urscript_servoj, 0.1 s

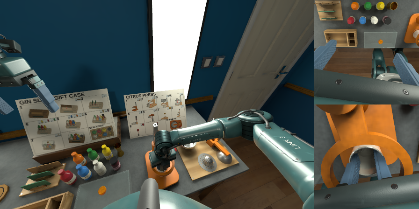R joints 73 23 -105 109 -113 76 -105, 340 -41 71, 0 0 -100, 29 -96 1, 28. L joints 128 69 -95 113 -65 112 -132, 349 320 443, 1 0 -100, 0 -100 0, 110. Torso joints 485. Base. Camera 116 -5 617, 80 -4 -60, -6 -100 0
servoj([1.2724, 0.3936, -1.8268, 1.9072, -1.9673, 1.3312, -1.8352]) # right
rq_move(191) # right
servoj([2.2410, 1.2093, -1.6614, 1.9700, -1.1285, 1.9576, -2.3029]) # left
rq_move(0) # left
set_torso([0.485])
set_base([0.000, 0.000, 0.0000])

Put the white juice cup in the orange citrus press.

servoj([1.2572, 0.3898, -1.8381, 1.8912, -1.9857, 1.3156, -1.8374]) # right
rq_move(183) # right
set_base([0.000, 0.000, 0.0001])
